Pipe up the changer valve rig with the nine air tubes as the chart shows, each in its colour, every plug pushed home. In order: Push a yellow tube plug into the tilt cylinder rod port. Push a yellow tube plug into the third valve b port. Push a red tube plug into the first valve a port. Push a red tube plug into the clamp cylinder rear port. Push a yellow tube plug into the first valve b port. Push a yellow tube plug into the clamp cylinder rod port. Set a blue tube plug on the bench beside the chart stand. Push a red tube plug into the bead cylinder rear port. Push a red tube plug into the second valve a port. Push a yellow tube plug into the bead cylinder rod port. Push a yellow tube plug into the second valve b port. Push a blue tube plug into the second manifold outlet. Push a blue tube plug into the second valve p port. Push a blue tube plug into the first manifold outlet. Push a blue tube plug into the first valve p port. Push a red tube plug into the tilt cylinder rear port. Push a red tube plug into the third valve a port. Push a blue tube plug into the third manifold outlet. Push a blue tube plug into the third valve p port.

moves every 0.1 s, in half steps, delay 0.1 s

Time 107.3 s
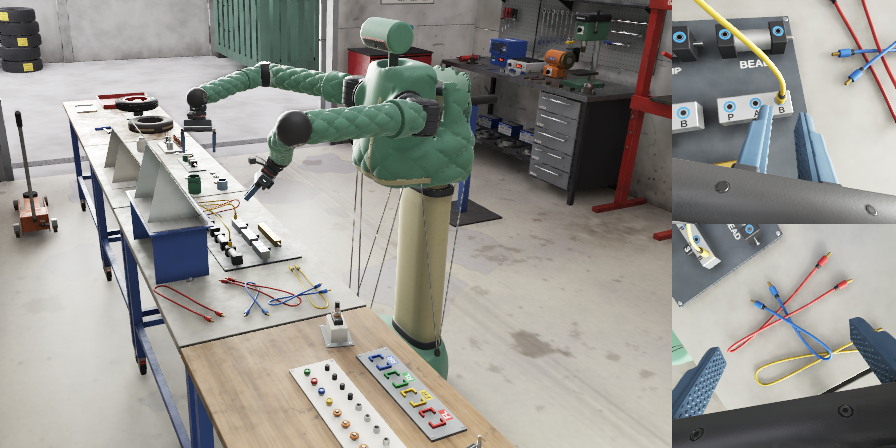C523 R365696906504595468401500489110e424637999 L416731867436577494490500600021e474631761

hold
L504500499
hold
hold
L523486477501502497505
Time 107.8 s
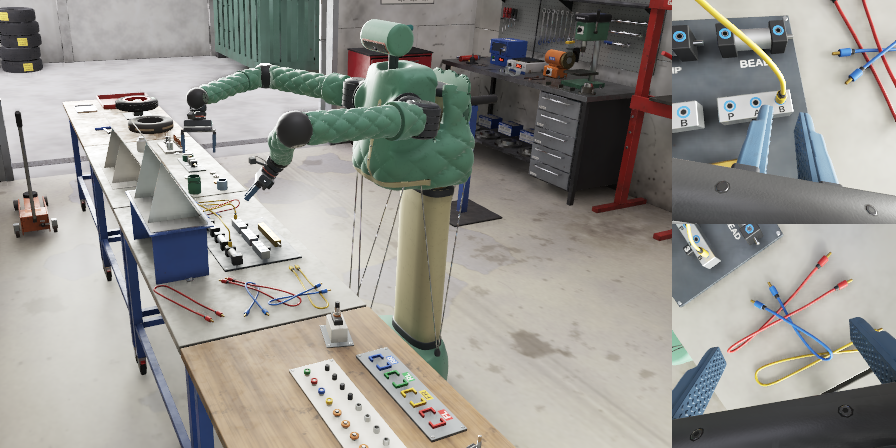C523 R365697906504595468401501489110e424638999 L416731867437577494490500599021e474631761

L548474453501504494500e541474453
L568460430501506490500e564456433
L581456419501506487500e581448419
L583452413500508486500e592444421
L581456412502508484500e602444422
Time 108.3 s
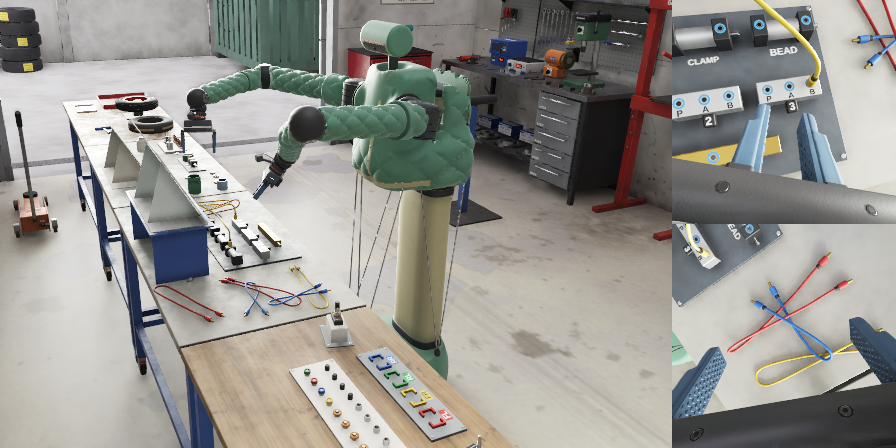C523 R365697906504595468401500489110e424639999 L430723852442582497494500600026e492620743

L562466405500508483500e605444427
L542480397500510478500e605448437
L516494383499512474500e600450447
L496504375500514471500e594482449
L484508373497514471500e580508454
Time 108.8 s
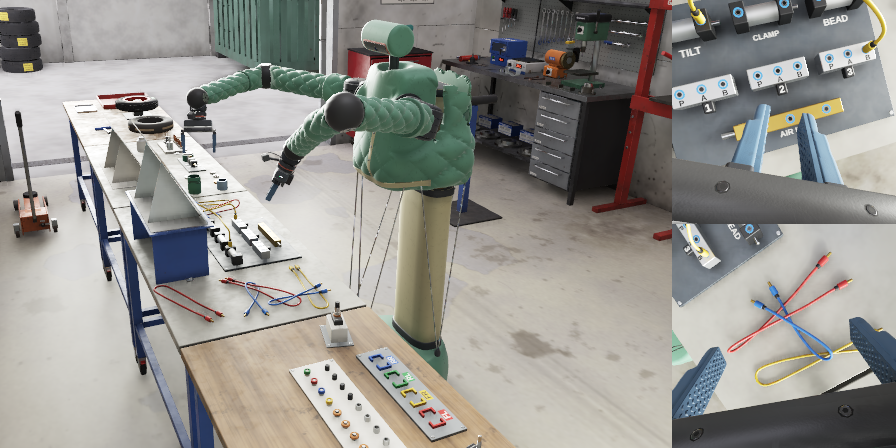C523 R365697906504595468401501489110e424639999 L441718829455590501502500600026e514609729

L483510371497516471500e571534455
L483510371497516471500e554538466
L483510371495514472500
L483510371495514472500
L483508374494516473500
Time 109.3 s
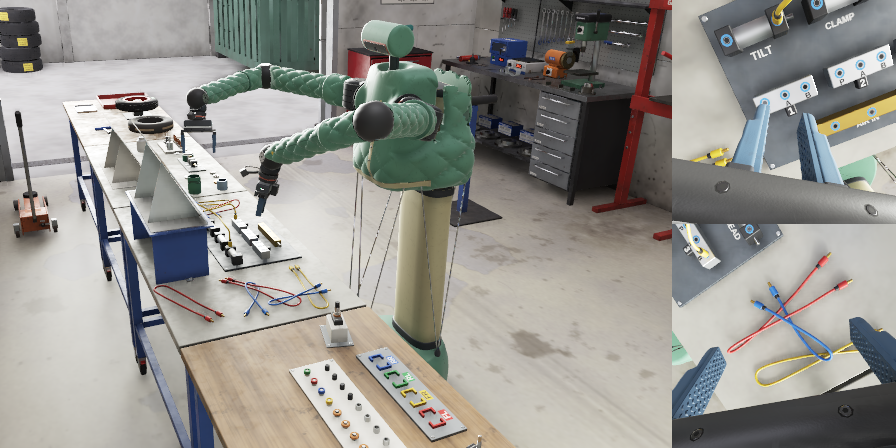C523 R365697906504595468401501489110e424639999 L436721793482598503517500599026e535614717

L482510370493516471500
L482510372491516472500e484536498
L482508370491514472500e477540501
L485510370491514472500e468528507
L483510371489516473500e455514516
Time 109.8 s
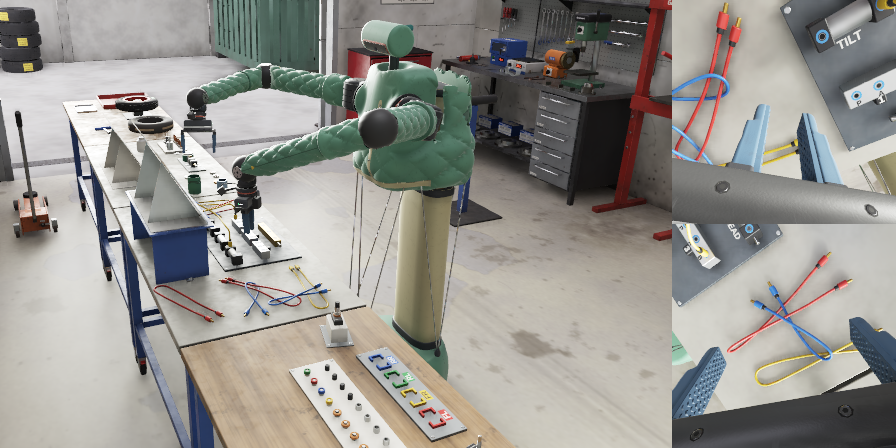C523 R365697906504595468401501489110e424639999 L431723764505600499528499596026e536619716

L480514376487516473500e441512523
L473520388487516473500e424524530
L468528396485516471500e421552529
L465538408484518472500e411564536
L464544411483518471500e400558548
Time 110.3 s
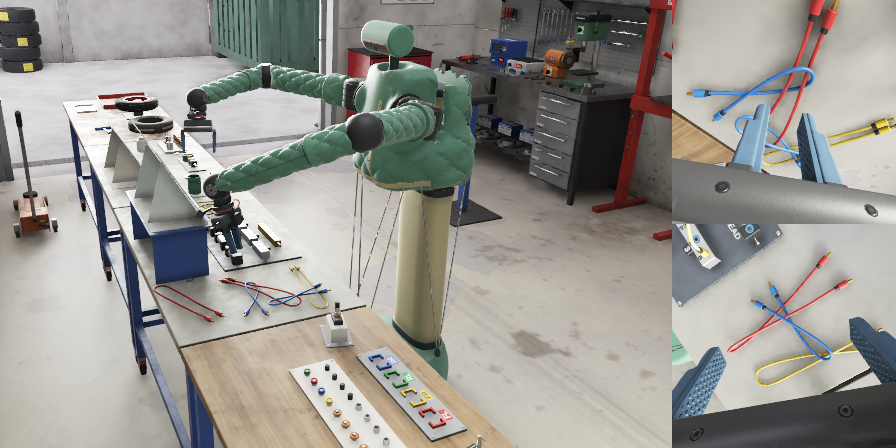C523 R365697906504595468401501489110e424639999 L425728734528595488541499591026e524623720

L463542416482518473500e394550557
L461540418482516473500e395560563
L460540416480518475500e398584564
Re487502487 L457542415479518473500e399596573
L460544416479518476500e396594585
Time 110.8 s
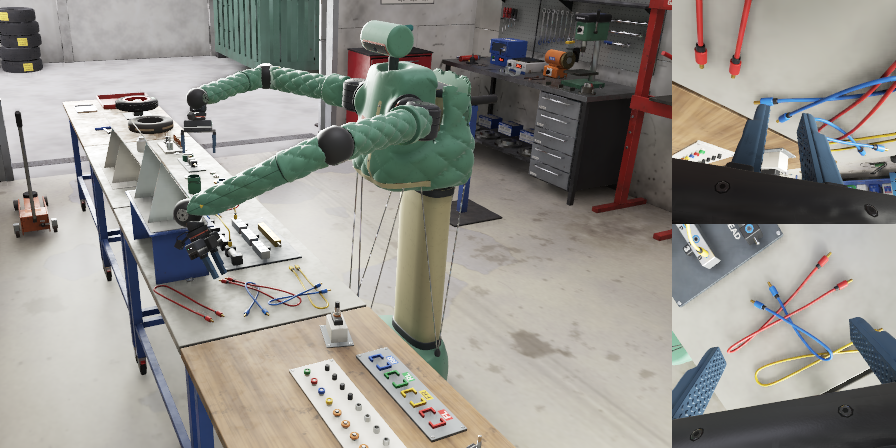C523 R365697906504595468401501489110e425639999 L415739711548583471554499584026e503637731

L459542417479518476500e394602600
L463532426479516480500e412612595
L471524447483514485500e428608587
L489516469489510491500e450584565
L498502489
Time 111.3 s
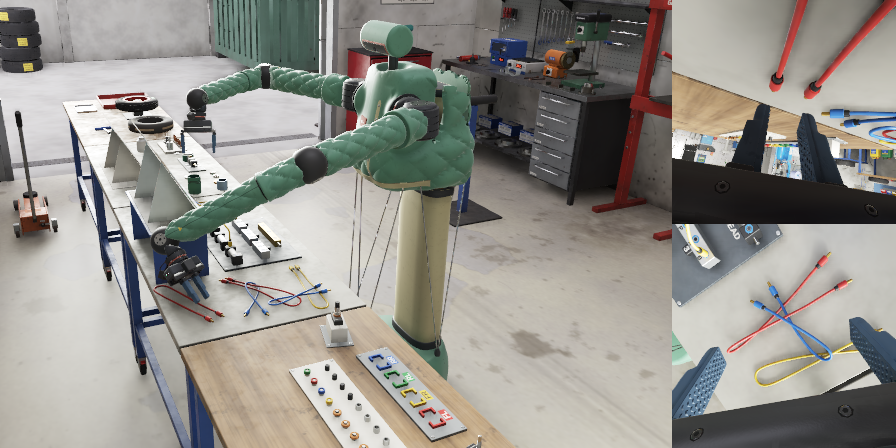C523 R365697906504595468401501489110e425639999 L405749692558567453564499577026e485657748

hold
hold
L518512490497500499496
L530524480497500499500
L535534474497500499500
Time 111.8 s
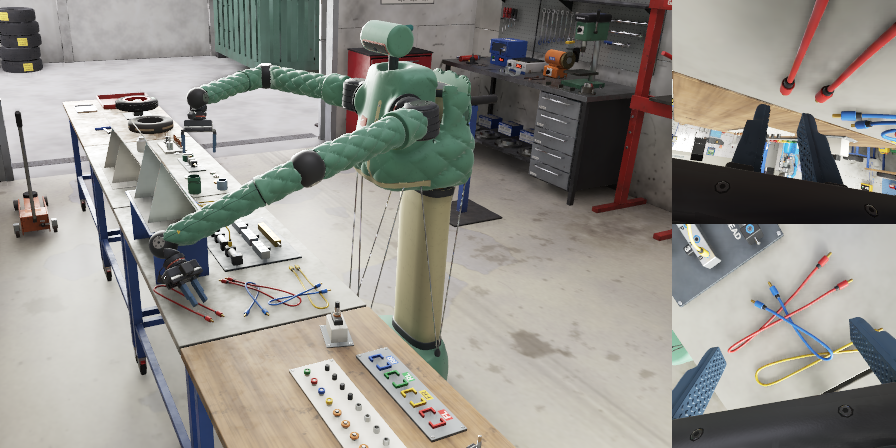C523 R365697906504595468401500489110e425639999 L405750690558564450565500576026e484660749

L527532479
L521532488
L513524494e487556531
L509514499e487548531
Le484540530
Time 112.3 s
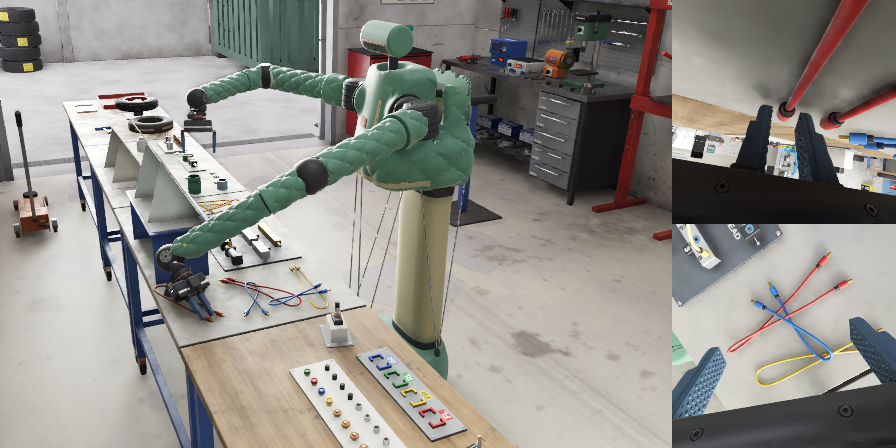C523 R365697906504595468401501489110e425639999 L410759685558564449565500576022e487665748

hold
L503498501500502500478
hold
hold
hold
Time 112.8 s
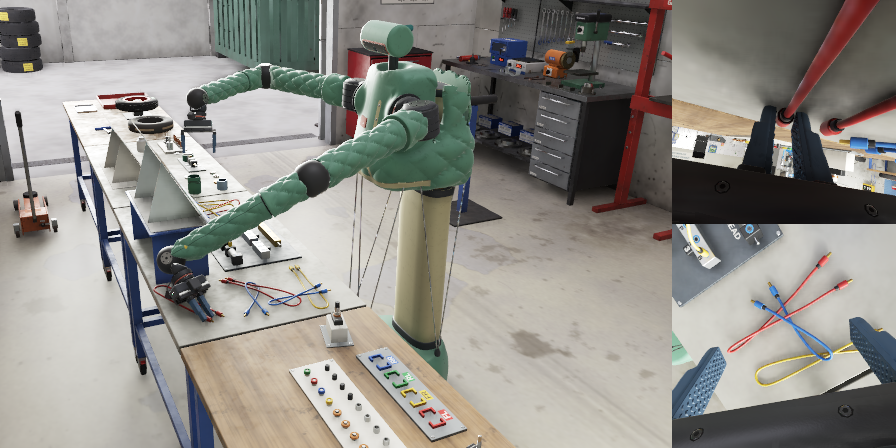C523 R365697906504595468401501489110e425639999 L410760685558563449566500575012e488667747

hold
hold
R503492501 L506494501
R503480501e488486486 L506482501e480514531
R504464499e487468485 L504464499e478496532
R503450498e487456485 L504448499e478482529
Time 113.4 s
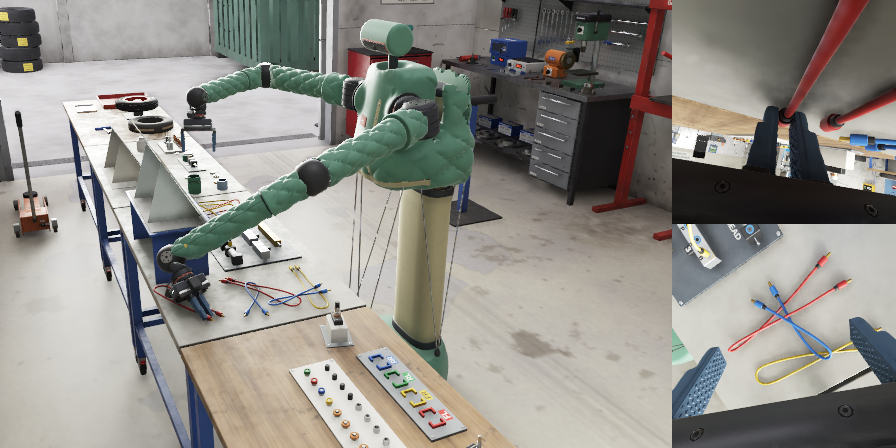C523 R365695906504595468401501489110e425638999 L410758685558563449566500575011e488666747

R504444499e487460485 L506444501e481480525
R504448499e487462485 L506448501e480484528
R503448498e487458485 L504450499e477484530
R502456499e487460485 L504456499e476488533
R502454499e487460485 L504454499e478488532
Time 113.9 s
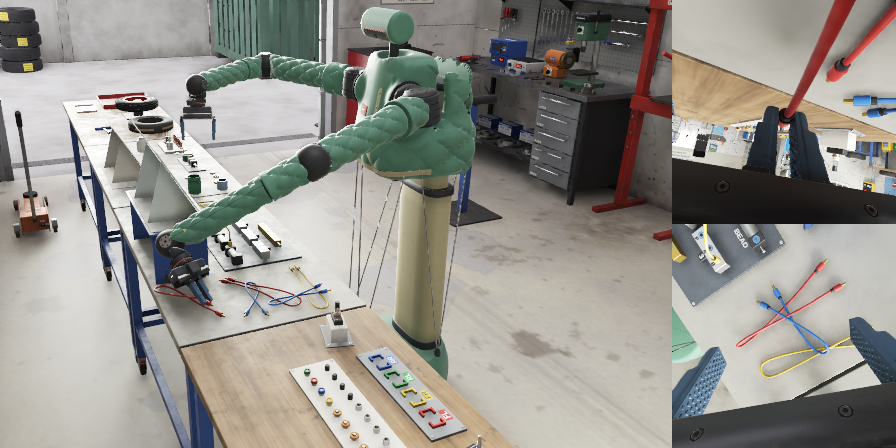C523 R365681906504595468401500489110e425624999 L410744685558563449566500575011e488651746

R503452501e487458485 L506452501e478484532
R503452498e487456485 L506454498e476484533
R504466499e486462483 L504466499e474496539
R504484499 L506484501
hold
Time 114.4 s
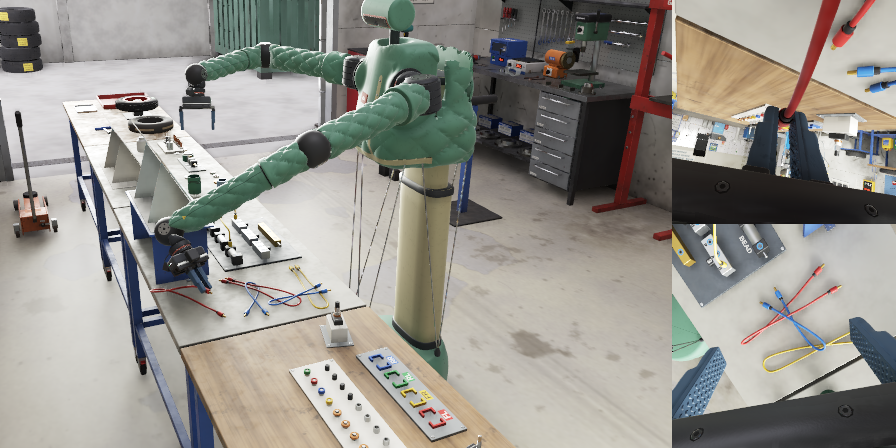C523 R365672906504595468401500489110e425615999 L410736685558563449566500575011e488643747

hold
hold
hold
hold
R504494499 L510464508504494507500
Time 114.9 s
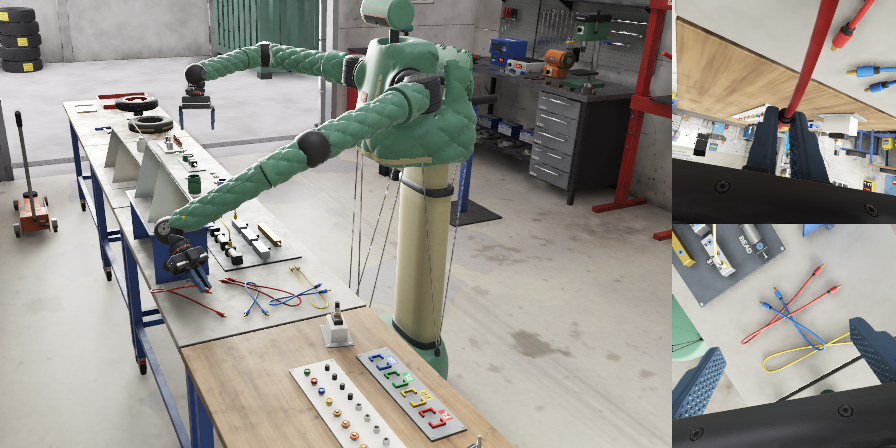C523 R365673906504595468401501489110e425614999 L410736685558563449566500575011e488642747

L514432514509490513500
L519398518516486520500
L524384525520484523500e547428449
L523370528520482525500e551424451
L521370532520482525500e556430458
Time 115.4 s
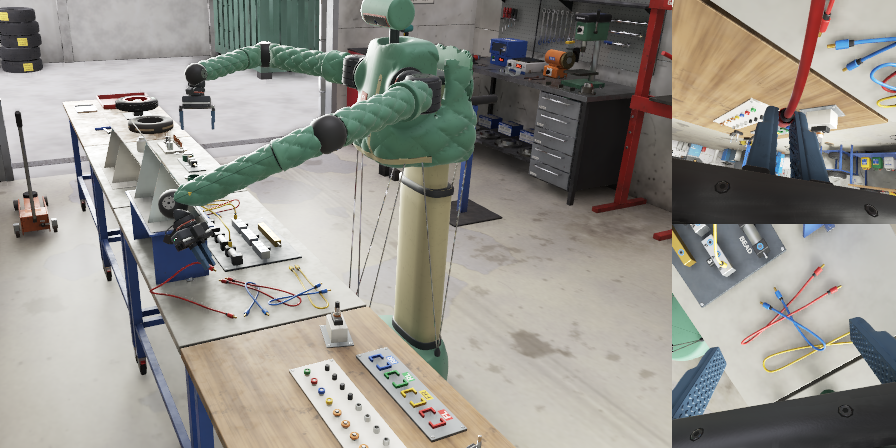C523 R365672906504595468401501489110e425614999 L414716690552576462558501581011e500627734

L523376535518480527500e558444461
L527378540518478527500e564456462
L532382551516474528500e568458464
L539392561515470526500e573466468
L544392569513466527500e574466470
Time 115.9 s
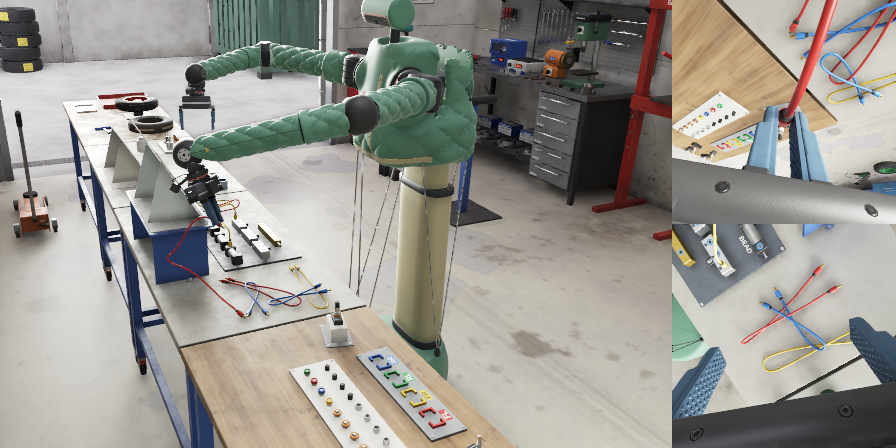C523 R365673906504595468401501489110e425614999 L420686701538591481542501591011e522609720

L545394574512466528500
L544398576510466529500
L544402576508466530500
L543420582507466529500e568486483
L544442594505466528500e565492485
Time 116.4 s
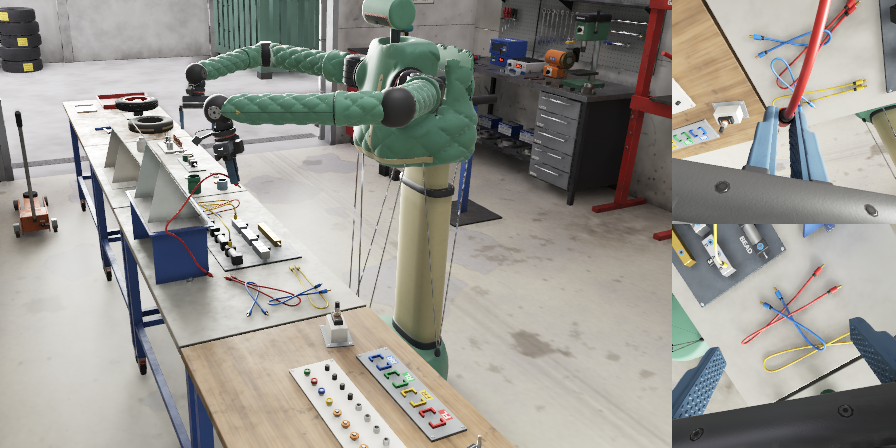C523 R365672906504595468401501489110e425614999 L431659722513599498511501599011e551600710

L544474608503466527500e553500489
L544498615502466525500
L545512621500466524500
L545516624498466523500
L542520619497468521500e512506497
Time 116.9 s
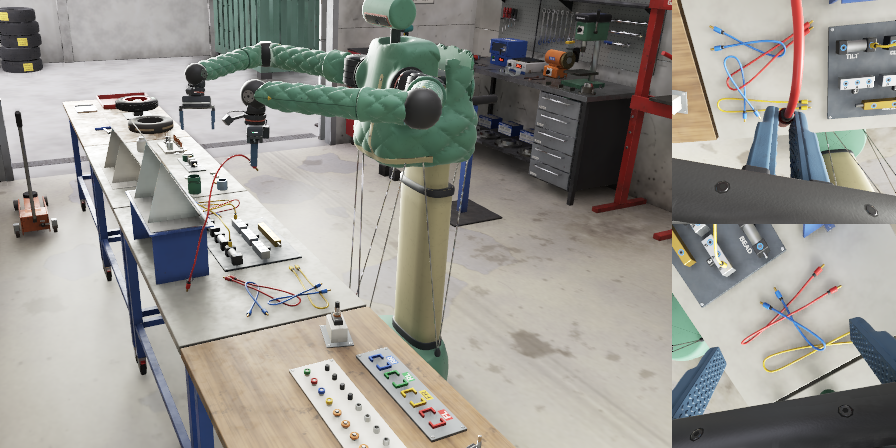C523 R365672906504595468401501489110e425614999 L441658747494600498484501599011e564601708

L538530614496472522500
L528550602494480523500
L516572585494488523500
L505594572496498522500e465540502
L496608563494504523500e462546501
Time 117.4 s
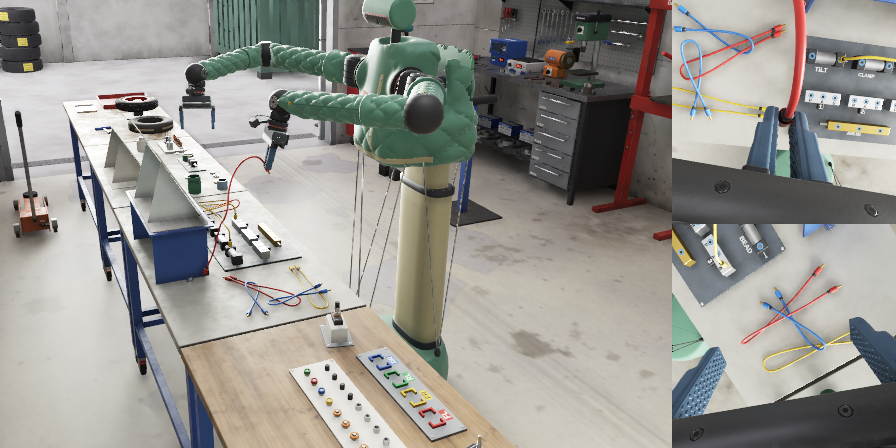C523 R365672906504595468401501489110e424614999 L448671773475596491465500594011e566605707

L494614559494506523500e453552505
L494614559493506522500
L494608559493506522500
L494614559492506524500e444580514
L487612552494504523500e443580516
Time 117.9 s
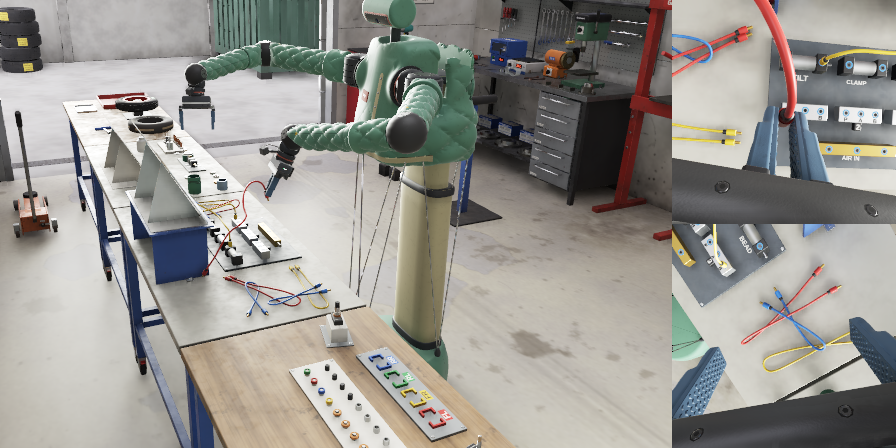C523 R365673906504595468401501489110e424614999 L445700789457589487470500595011e555619708

L480614549494504523500e438584522
L475610541495502521500
L473610535493502519500
L476600526496500515500e457584529
L485586517498500511500e466564525
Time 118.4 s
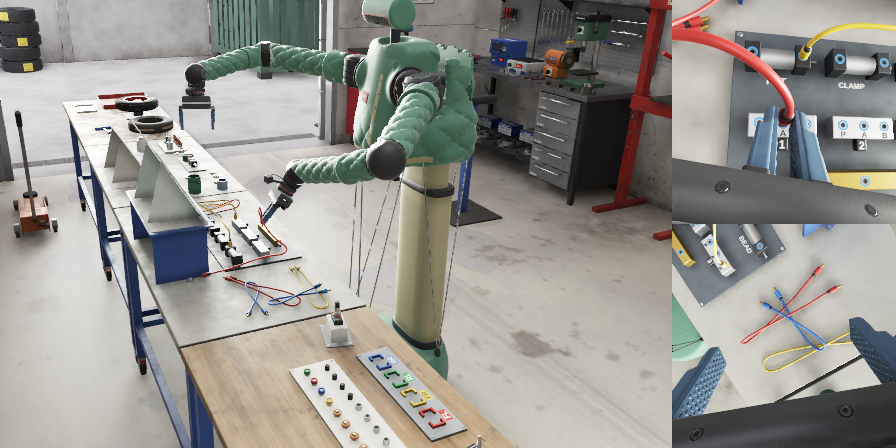C523 R365673906504595468401501489110e424614999 L439730800441579483472500596011e542640713

L493566507e478544517
L500546500e486528512
L502522499e491518508
Le492506506
hold
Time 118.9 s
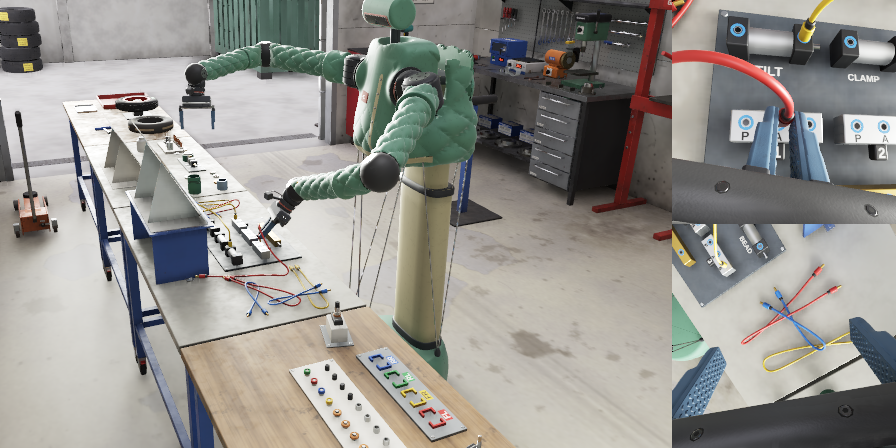C523 R365672906504595468401501489110e424614999 L437743802439577483472499596011e539651717

hold
L503498498
L503500498498500501500
L503508498
L503516498497498502500
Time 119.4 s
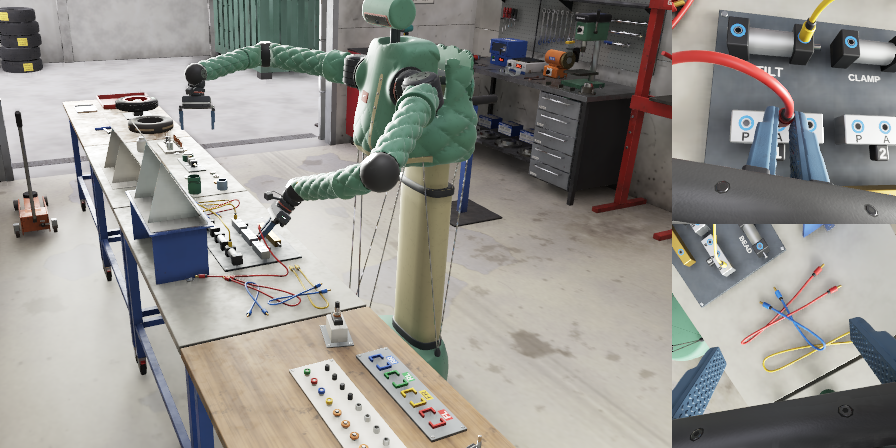C523 R365672906504595468401501489110e424614999 L437744802439577482472500596011e538652717

L502514499
L502510499
L502510499
L504514499
hold
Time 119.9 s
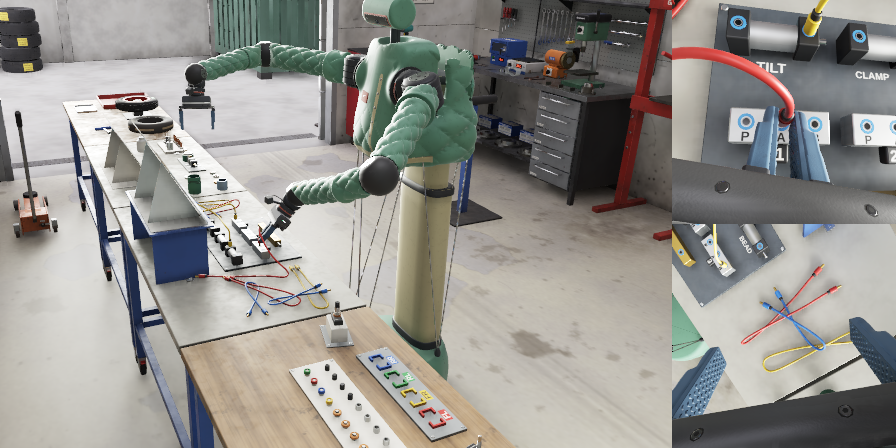C523 R365672906504595468401501489110e424614999 L437748802438576481471500596011e538655718

L503504498
hold
hold
L502512499501500497500
L502522499e483504507
L501534497502500496500
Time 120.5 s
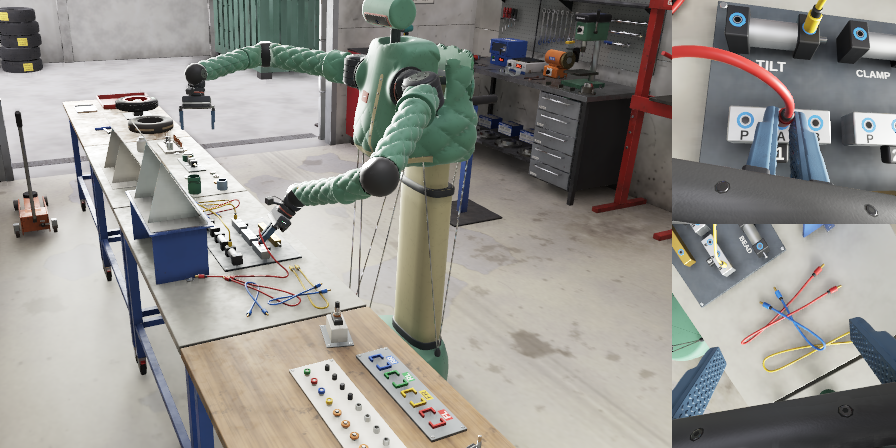C523 R365672906504595468401501489110e424614999 L437748802438576481471500596011e538655718

L501542497501500494500
L501542497
L501532497
L502518496
L503504498502500496500
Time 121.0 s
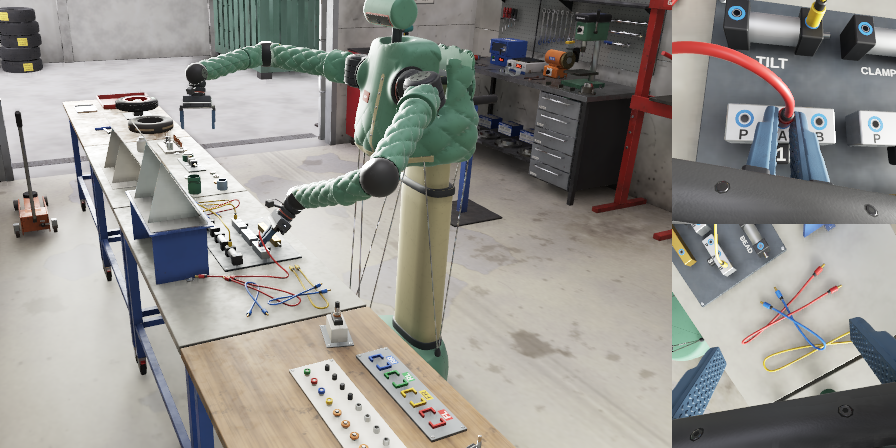C523 R365672906504595468401500489110e424614999 L437750802437575480471501596011e538657719

L503498498
L503494498e491492501
Le489492502
hold
hold
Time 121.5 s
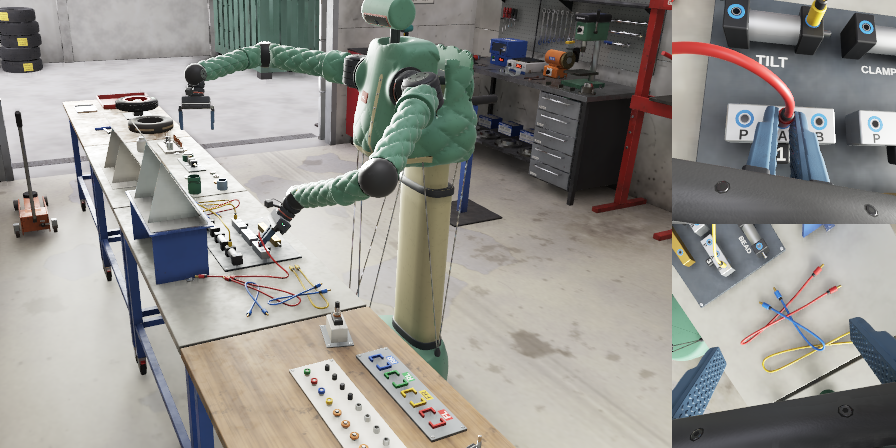C523 R364673906504595468401501489110e424614999 L437750802439577481471500596011e538656719

hold
L503494498498500501510
hold
hold
L503494501500500500500
hold
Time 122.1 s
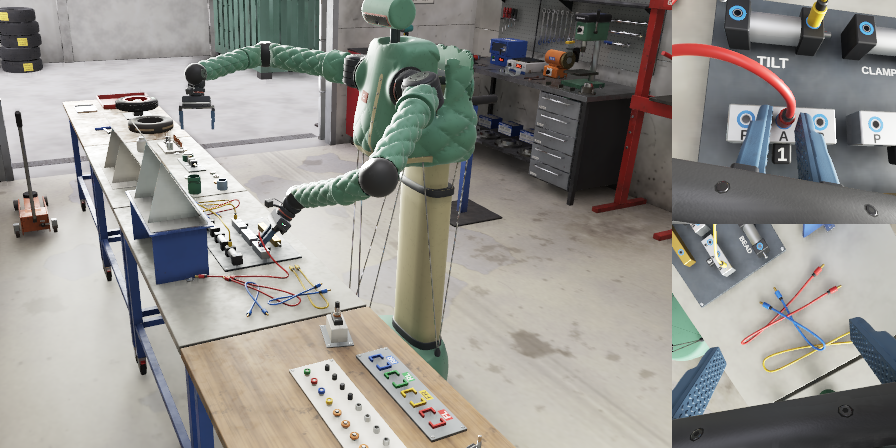C523 R365672906504595468401501489110e424614999 L437750802438576481471500596021e538656719

L503496501
L507492500
L517480503
L523464506e503482493
L534442508e509472489
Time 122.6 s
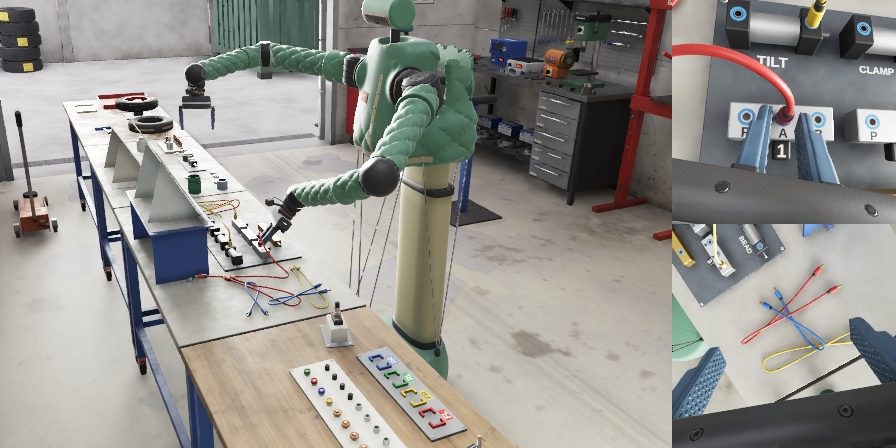C523 R365673906504595468401501489110e424614999 L439747802438577481471500596021e539654718

L541424511e516466484
L544408511e518458483
L544392511e519452482
L538382510e518446483
L531384506e516442484
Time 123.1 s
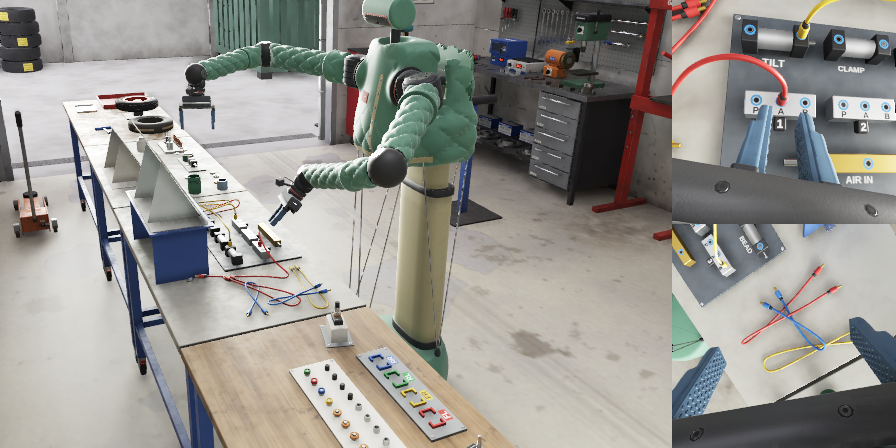C523 R365672906504595468401501489110e424614999 L448728805438576481471500596021e544645714

L516396492502502496500e517434486
L502418474503506491504
L480452446505508482500
L461482420507512474500
L450510404508514468500
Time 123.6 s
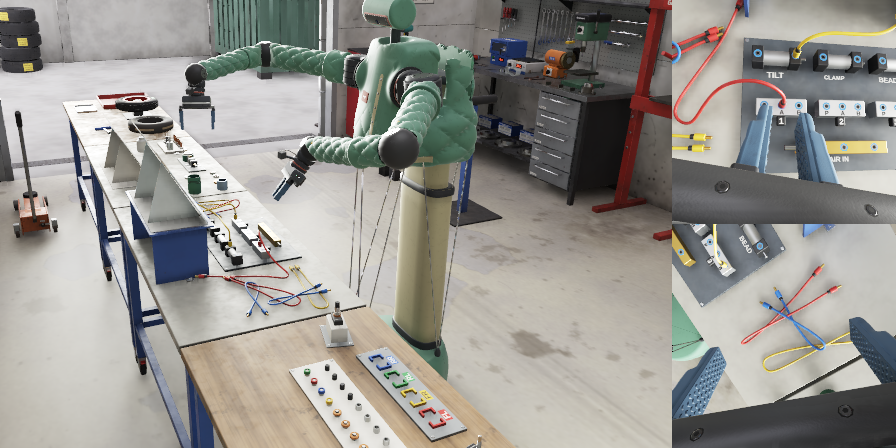C523 R365672906504595468401501489110e424614999 L450705801443581485475500597021e552630709

L448528405507516467500e494464499
Re489502488 L450550408505518465500e467472505
L455564415504518463500
L462578422504516463500
L465578427504516466500
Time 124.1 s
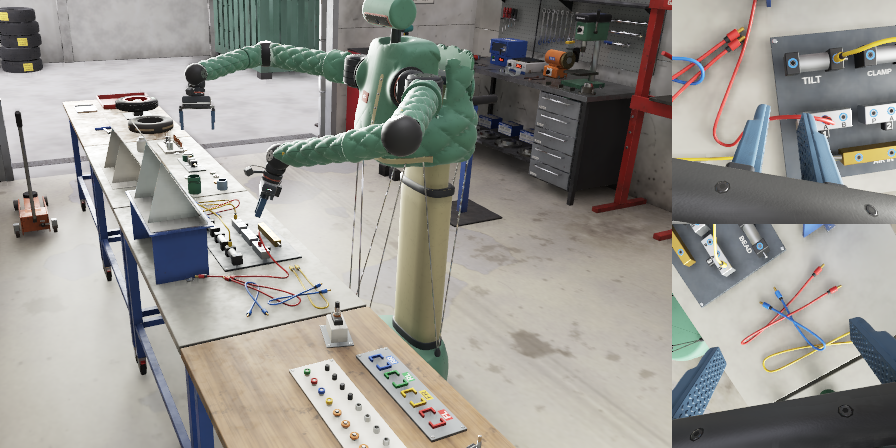C523 R365673906504595468401501489110e424614999 L436715777468595496489500599025e551621709

L476586439502514470500
L480586448499512474500e426530526
L483588456500510478500e425534529
L483584461499510481500
L488576467499508484500
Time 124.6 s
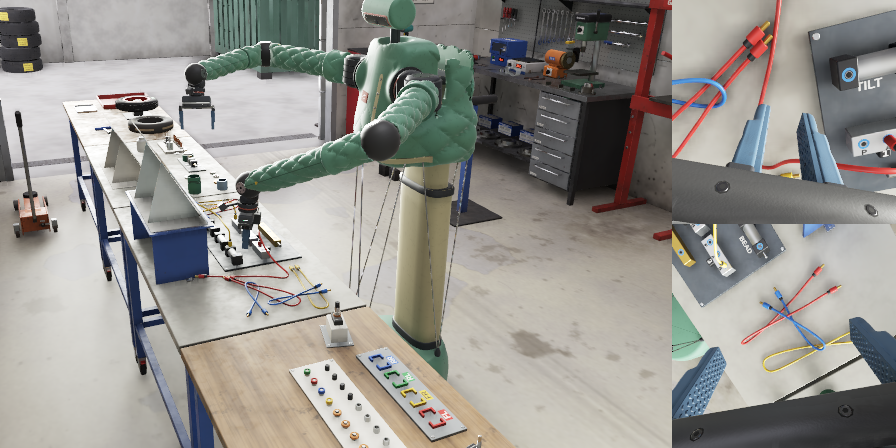C523 R365672906504595468401501489110e425614999 L428737762494600500501500600025e536626714

L490558475498506489500
L496530486498504494500
L501508494
hold
hold
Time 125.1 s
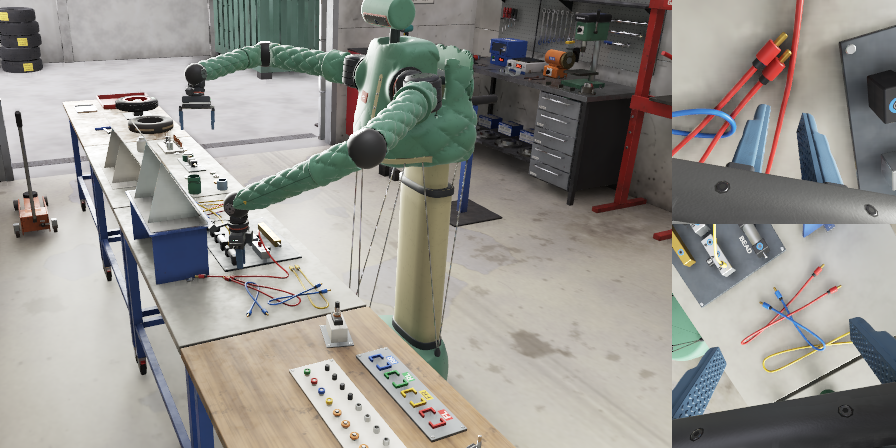C523 R365673906504595468401501489110e425614999 L426750757503600500506500600025e529633717

L503514501500498500496
L503534501
L506546501e478532515
L504542502e478526515
L503532501e480522513
